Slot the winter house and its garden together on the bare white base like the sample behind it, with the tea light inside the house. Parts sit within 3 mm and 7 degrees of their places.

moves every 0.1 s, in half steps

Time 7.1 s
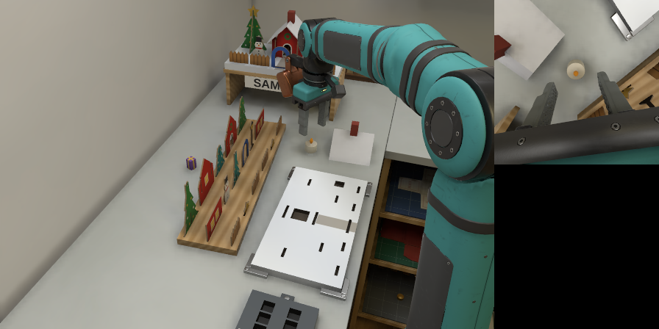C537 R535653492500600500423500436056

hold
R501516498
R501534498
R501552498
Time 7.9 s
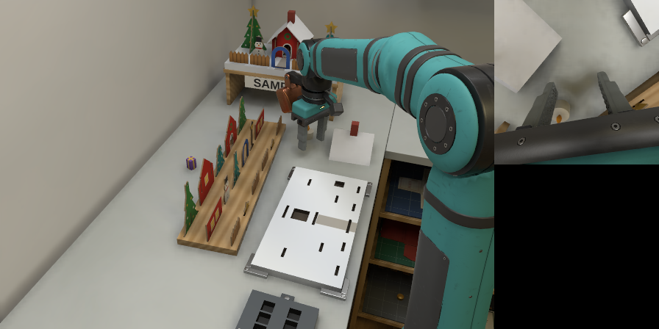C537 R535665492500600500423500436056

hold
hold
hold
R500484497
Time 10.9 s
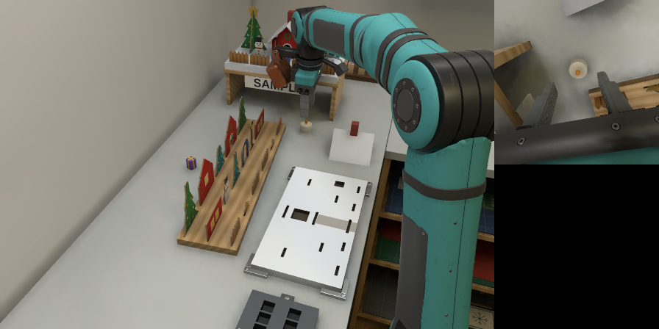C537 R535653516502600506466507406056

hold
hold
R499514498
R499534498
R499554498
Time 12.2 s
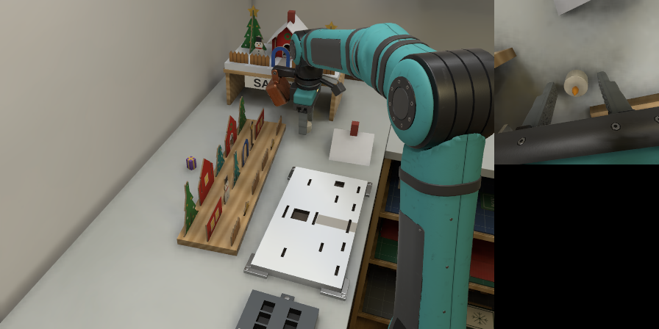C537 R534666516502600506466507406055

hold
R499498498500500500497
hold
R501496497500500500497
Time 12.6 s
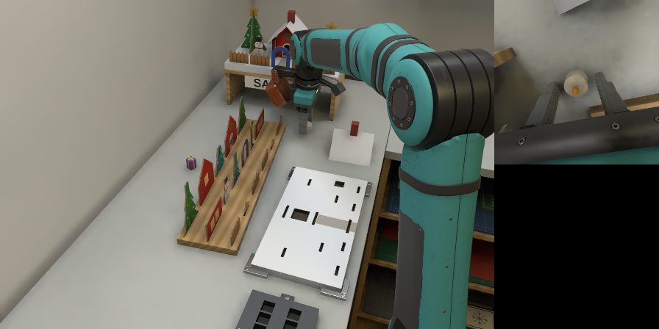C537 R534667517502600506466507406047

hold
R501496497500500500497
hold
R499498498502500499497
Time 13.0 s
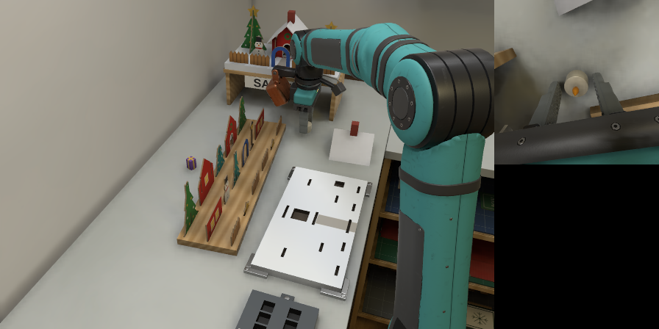C537 R534666516502600506466507406041

hold
R499498498500500500497
hold
R499496498500500500497
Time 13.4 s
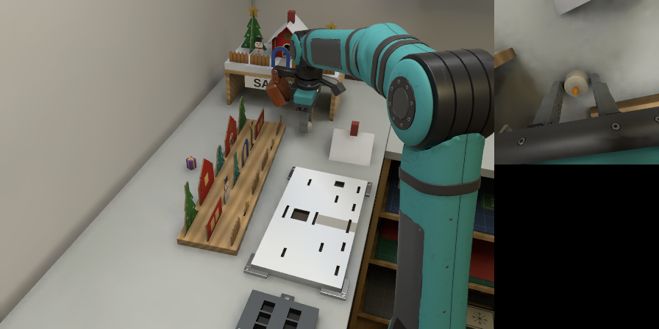C537 R534667517502600506466507406035

hold
R499496496500500500497
hold
R501498497500500500497
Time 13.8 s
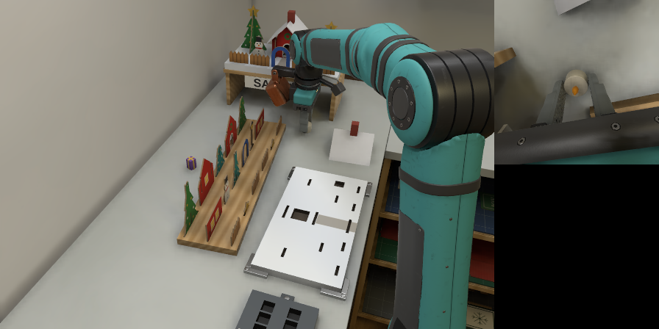C537 R534667516502600506466507406031

hold
R501498497502500499497
hold
R499494496500500500497
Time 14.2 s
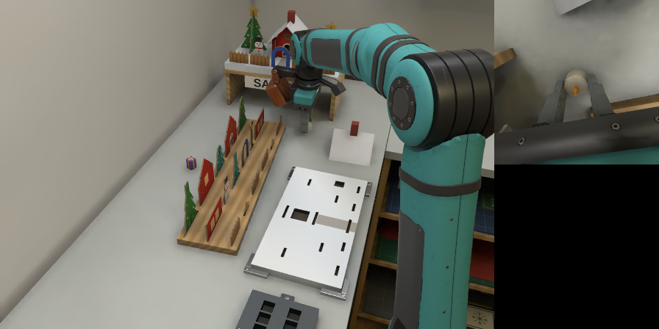C537 R534666516503600507466507406030

R498478494
R498458488
R496438459
R490432427500502500500
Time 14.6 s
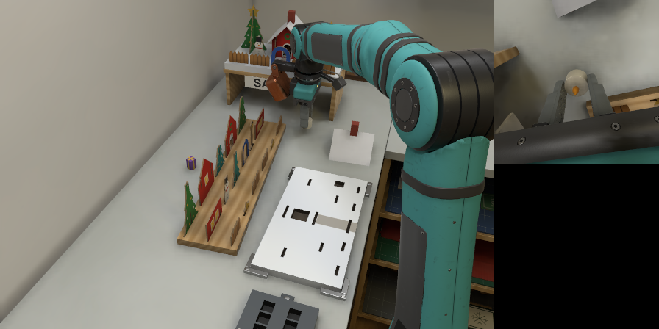C537 R534661514502600506466507406030

R485438390498506501500
R483452372498510501500
R481466360496514501500
R480476357496514501500
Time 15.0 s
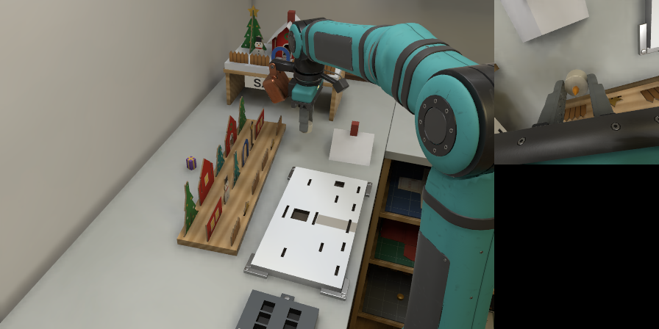C537 R531653494502600505461506408030

R481482354496514502500
R480486356496514502500
R481490354497514503500
R480492354497514504500
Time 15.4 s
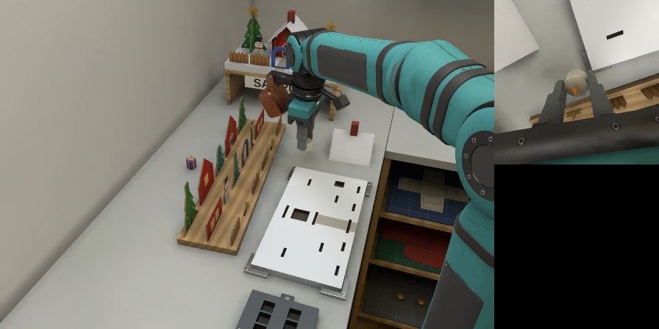C537 R528651471502600504454504412030

R481496353496514502500
R481498354495514503500
R480502355495514503500
R480506356495514503500
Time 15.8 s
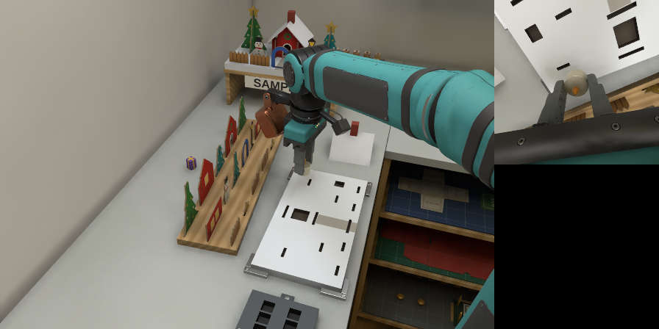C537 R525652448501600502447502415030

R482514363497512502500
R484524375498510501500
R488534410
R493538444498502501500
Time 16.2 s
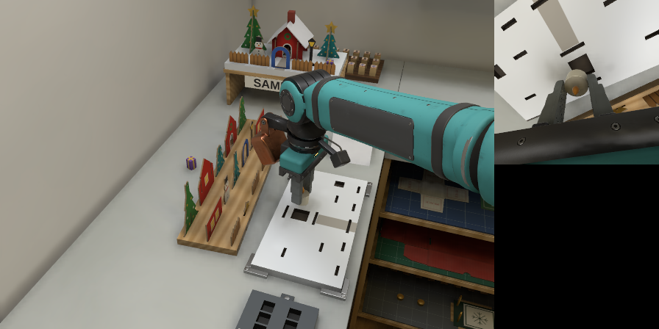C537 R522656429500600501443501418030

R497530475
hold
hold
hold
hold
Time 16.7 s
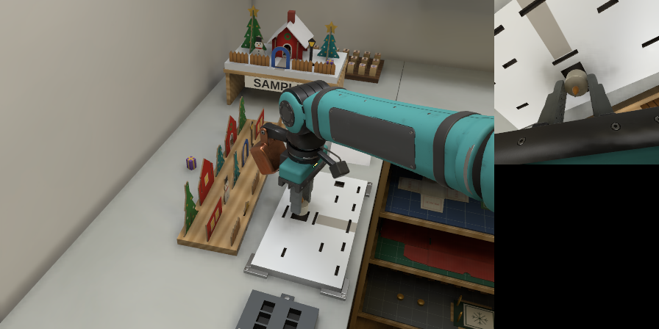C537 R522659427500600500443500418030

hold
hold
R503498500
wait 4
R500506500504500502500
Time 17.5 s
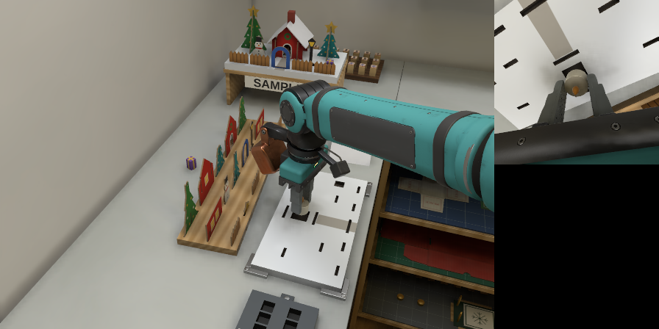C537 R522659427500600500443500418030

R500512500505500504500
R500520500
R502520499
R500522500
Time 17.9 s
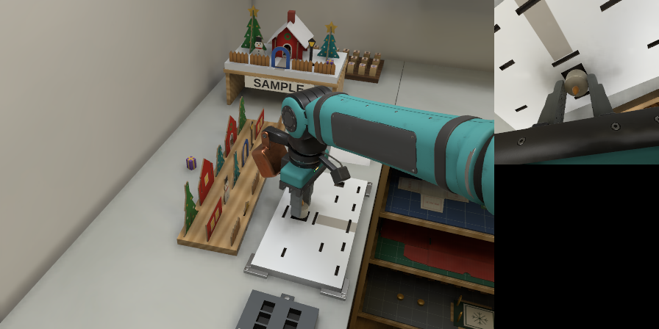C537 R522662428498600502443501418030

R502520499
hold
hold
hold
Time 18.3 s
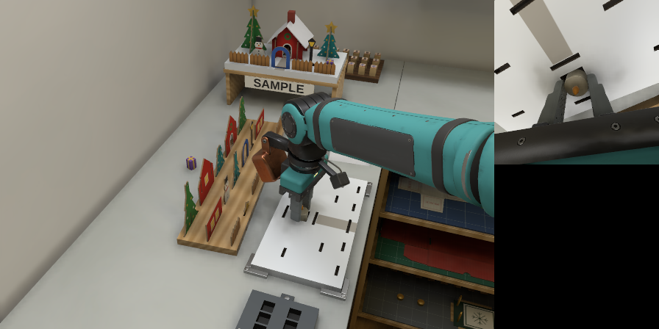C537 R522664428498600502443501418030

hold
R502500499500500500514
hold
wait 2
R499488498
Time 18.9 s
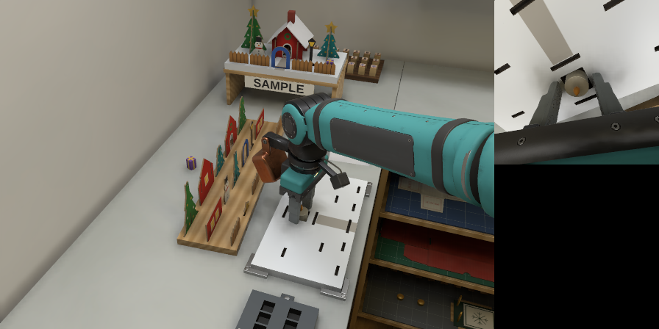C537 R522665428498600502443501418044

R499468498
R497442500
R497418502
R483402514
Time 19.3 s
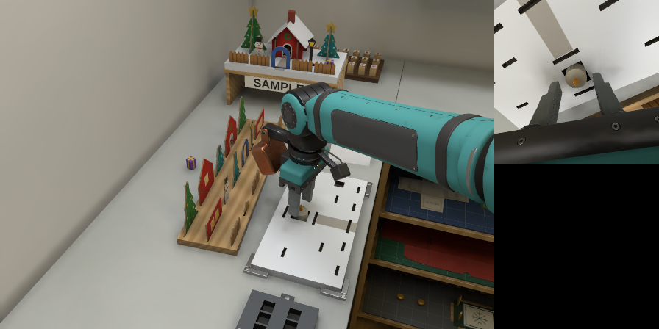C537 R522658428498600502443501418044

R462396529500502500500
R438404548500504500500
R417420563500506500500
R405440573500508500500
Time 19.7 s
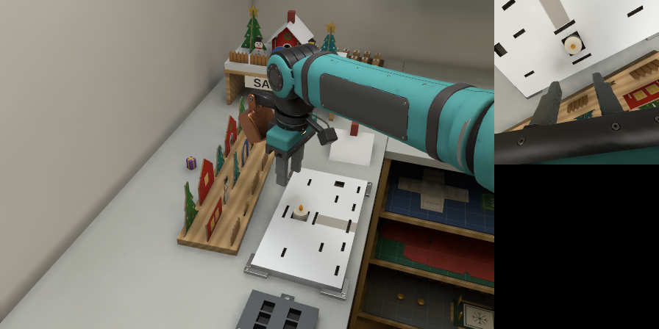C537 R514642434499600502441501419044

R396458578497508500500
R392472580497508500500
R392482582497508500500
R390490583500510500500
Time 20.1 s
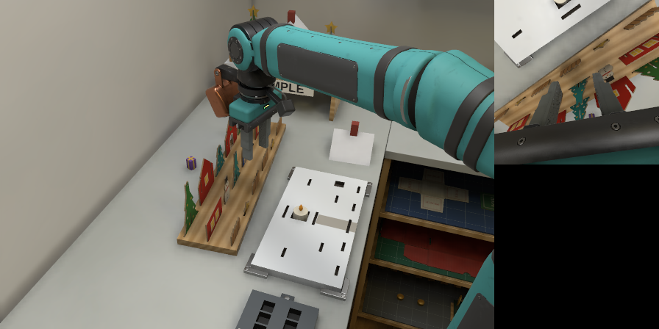C537 R497637447499600501438500422044

R390496583500510500500
R391504582500510500500
R391512582500510500500
R395524581500508500500
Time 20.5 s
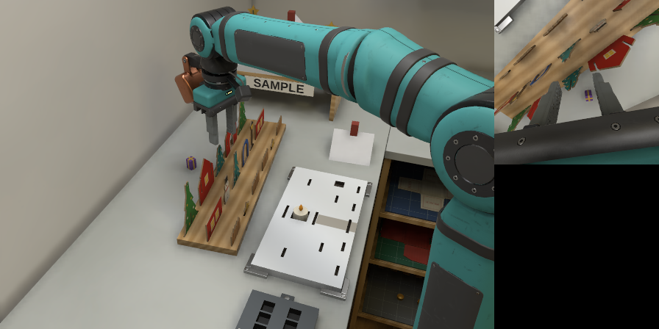C537 R482637459500600501434500425044

R398538578500508500500
R409558570500506500500
R424580557
R448586538
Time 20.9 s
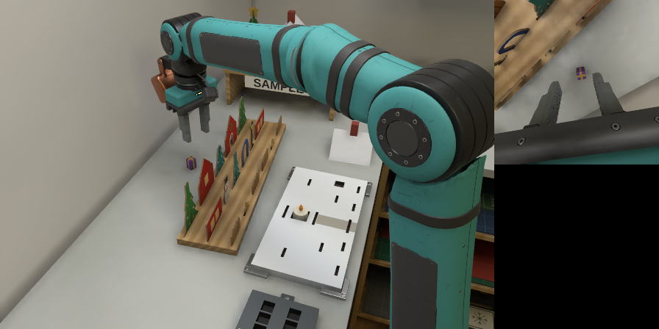C537 R464645473501600500431500428044

R470578521
R489554508
R499528501
R501510499
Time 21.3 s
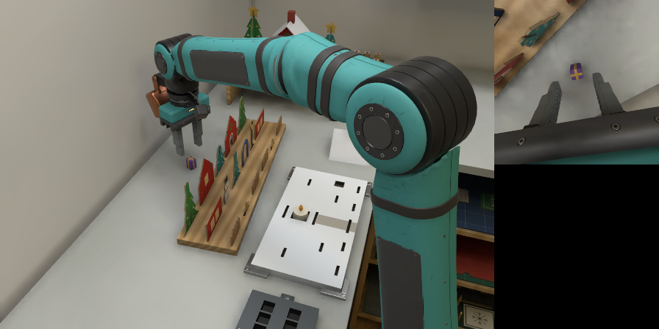C537 R460656475500600500430500428044

hold
hold
hold
R501512499
R501526499
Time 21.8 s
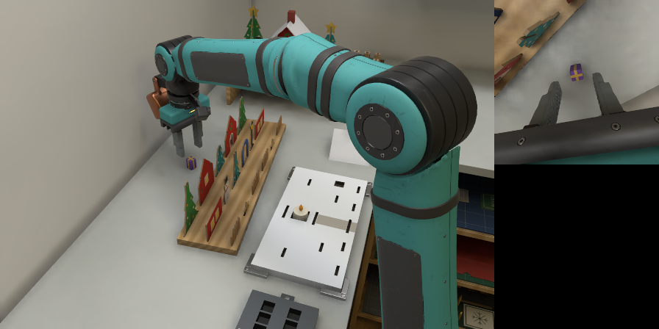C537 R460657475500600500430500428044

R501540499
R500544500
R501540499
R501532499
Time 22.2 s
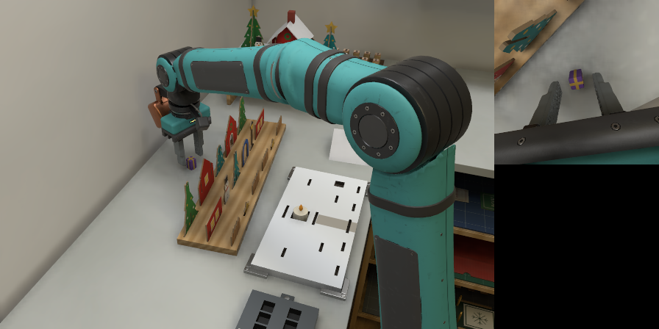C537 R460664475500600500430500428044

R501518499
hold
hold
hold
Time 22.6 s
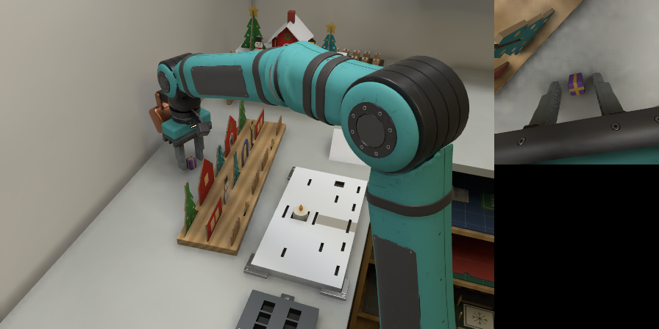C537 R460666476500600500430500428044

R501498499500500500497
hold
R501498499500500500497
hold
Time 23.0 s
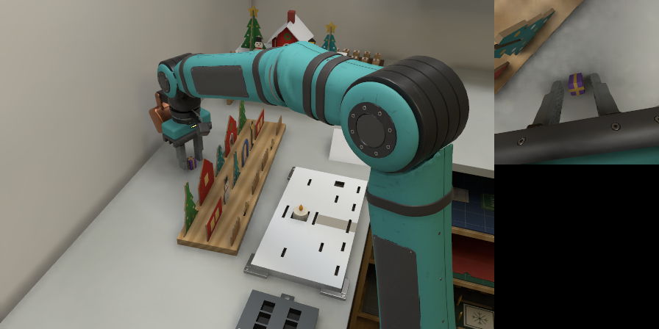C537 R460666476500600500430500428038

R501496499500500500497
hold
R501496499500500500497
hold
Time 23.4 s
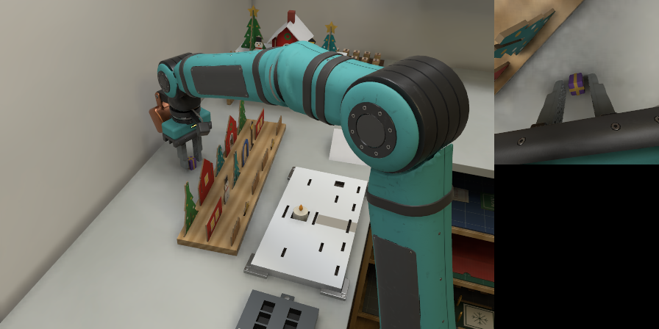C537 R460666476500600500430500428032

R500498497500500500497
hold
R500498497500500500497
hold
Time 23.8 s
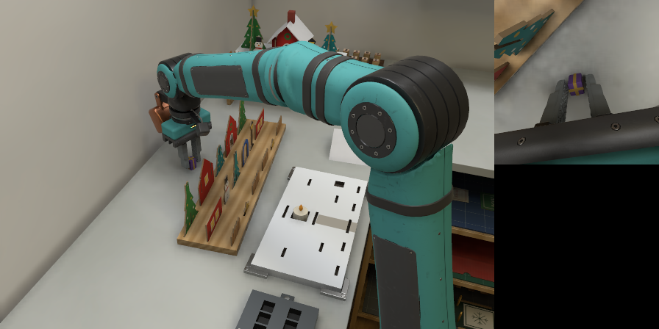C537 R460666475500600500430500428026

R501498499500500500497
hold
R500498500500500500497
hold
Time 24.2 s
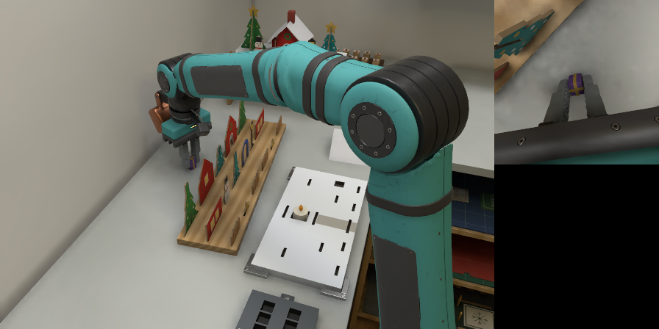C537 R460666475500600500430500428020

R501498499500500500497
hold
R501496499501500501497
hold
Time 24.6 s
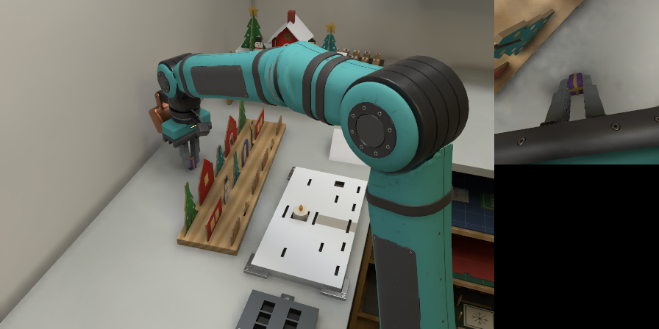C537 R460666475500600500430500428017

R501494499
R501478499500500500497
R504454499
R511420497
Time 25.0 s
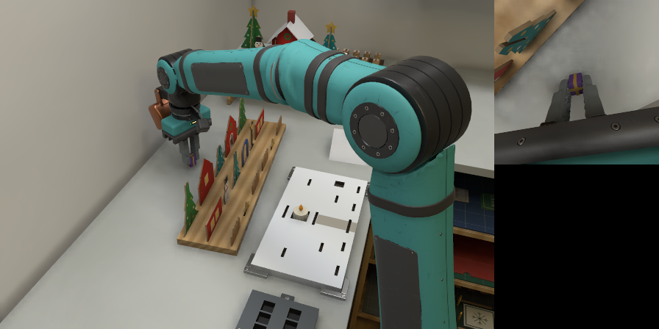C537 R460662475500600500430500428017

R524394493
R548384487500506500500
R570390480500512500500
R589412474500524500500
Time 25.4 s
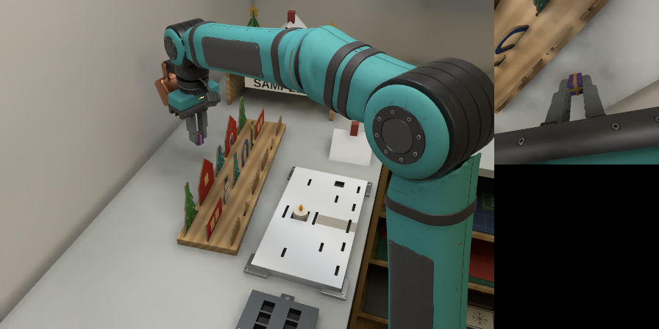C537 R468645474500600501428500431017

R597436472500534500500
R604458471500542500500
R607474469500546500500
R610486469500548500500
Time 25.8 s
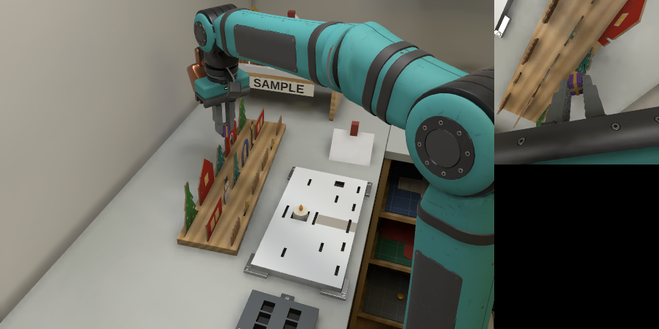C537 R484638469500600500414500449017

R609496471498548499500
R610502470498548499500
R609508469500548500500
R608512469501548498500
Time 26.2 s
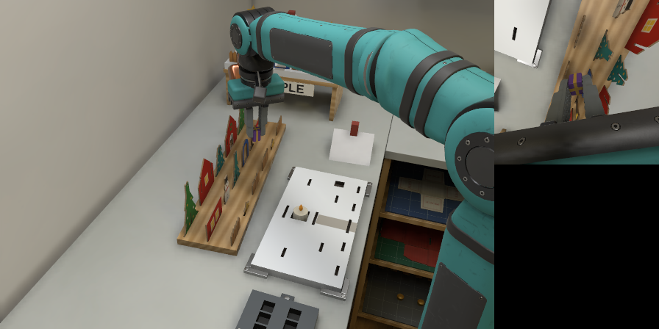C537 R502639465499600500404499474017

R608514469501546498500
R608516470500546498500
R609520470500546498500
R608522469500548500500
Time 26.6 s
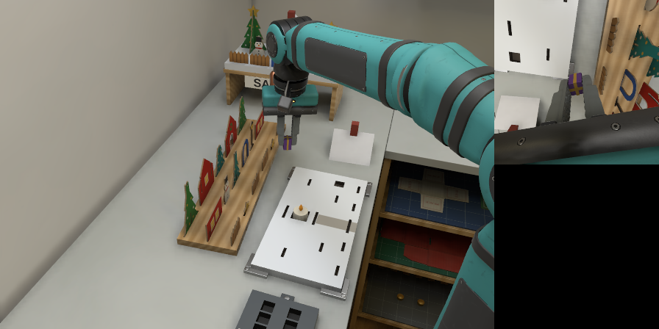C537 R519642460500600500400500499017

R607526470500548500500
R605530471500548500500
R604534472500546498500
R601548471500538498500
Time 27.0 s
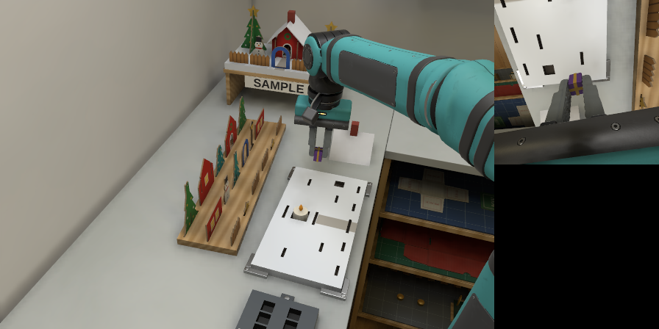C537 R536648456499600500403499526017

R594560474500526498500
R569564480501514498500
R542556488
R517536494
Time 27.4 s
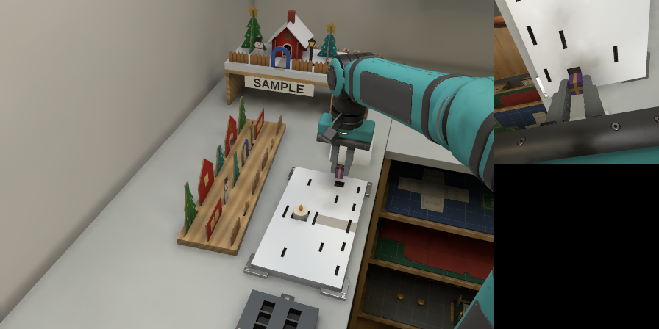C537 R547657453500600500406500534017

hold
R501504497500500500500
R501500497
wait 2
R499504498
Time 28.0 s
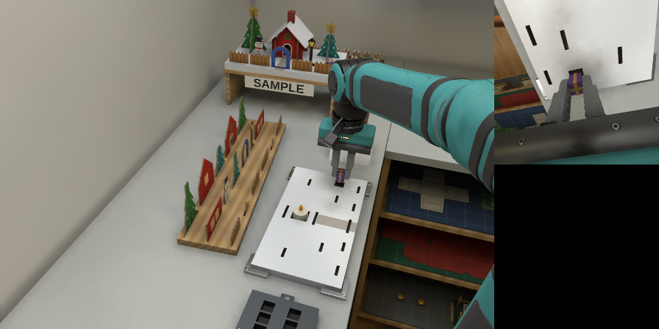C537 R547659453500600500406500534017

R499512498
R499518498
R501522497
R502520499
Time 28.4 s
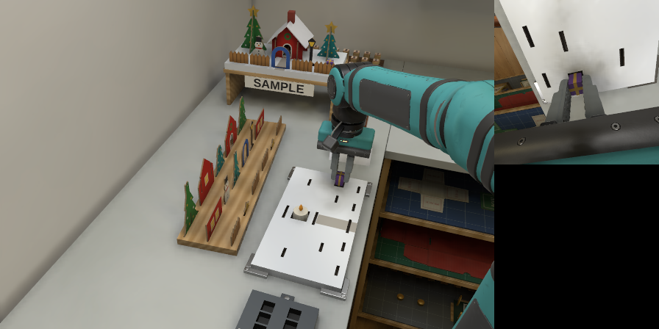C537 R547662453500600500406500534017

R501520497
hold
hold
hold
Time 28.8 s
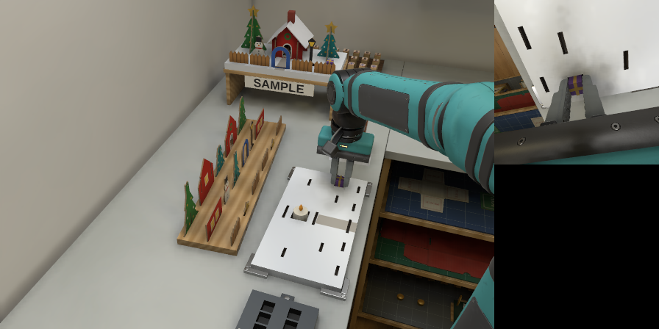C537 R547664453500600500406500534017

hold
R500500500500500500513
hold
hold
hold
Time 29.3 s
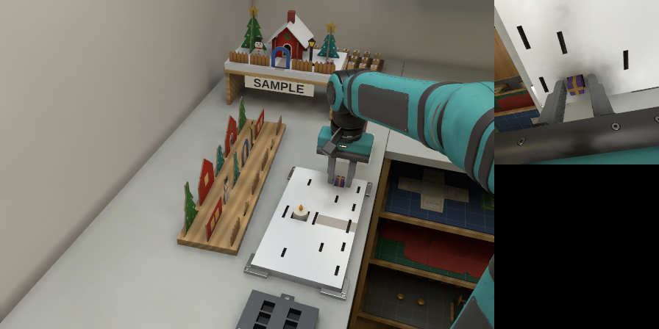C537 R547665453500600500406500534030

R501486497
R501466497
R492438490
R476414481
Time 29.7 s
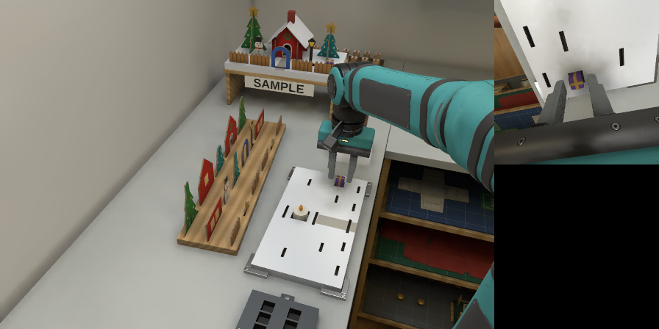C537 R547659452500600500406500534030

R450410463500498500500
R422424444
R399446428500496500500
R386466420500494500500
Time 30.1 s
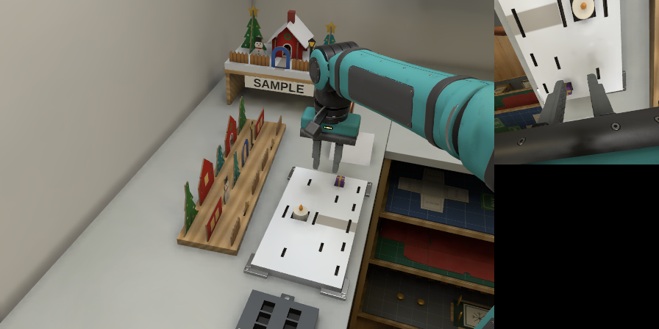C537 R534647444501600500406500533030

R381476417
R380482417498494501500
R379484416499494503500
R380484415
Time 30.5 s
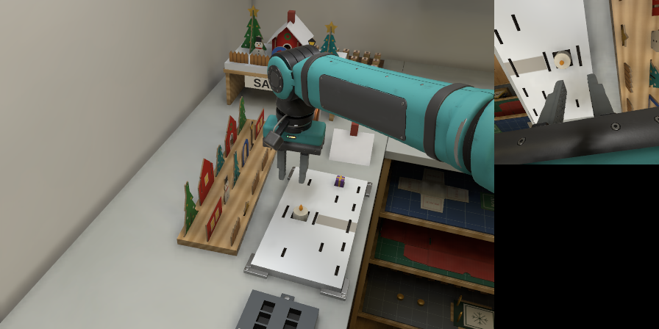C537 R515645431501600500405501530030

R378486415499494503500
R377490414
R386506420498496501500
R403532431499496502500
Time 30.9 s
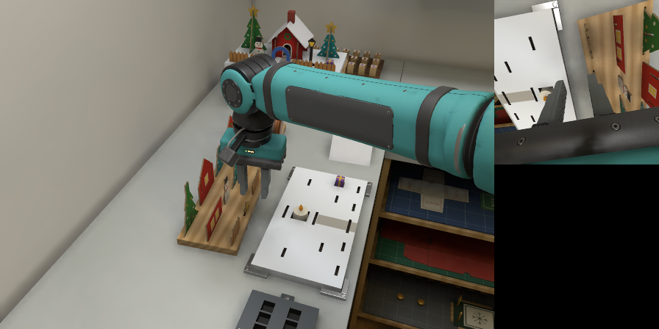C537 R496644418501600500404501527030

R429552450
R458562468
R481552484
R494532493
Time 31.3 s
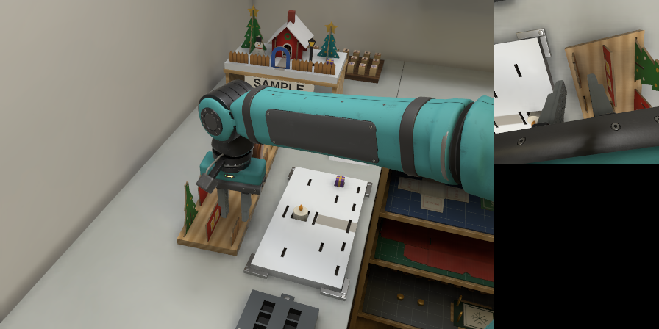C537 R489652413500600500404500526030

R499514498500500500500
hold
hold
hold
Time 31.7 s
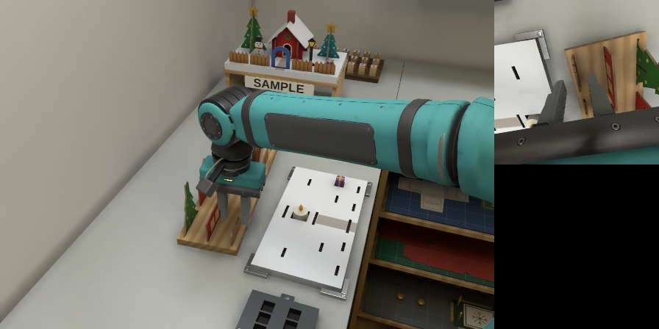C537 R489654413500600500404500526030

R502510499500500500496
R502522499
R500534500
R499536498
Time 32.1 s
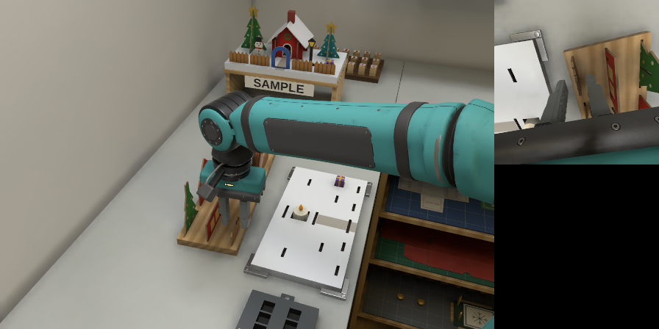C537 R489658413500600500404500526026

R499534498
R501528498
R502518499
hold
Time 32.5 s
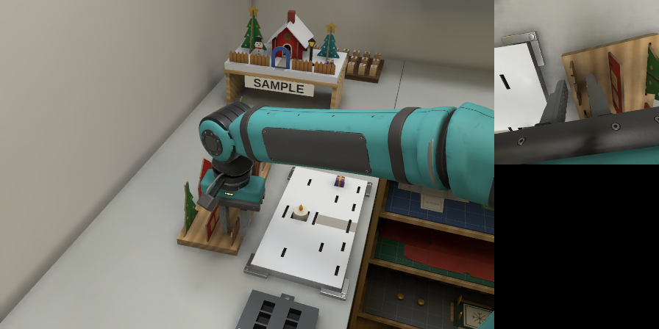C537 R488662413500600500404500526026

hold
hold
hold
R501498498500500500474
hold
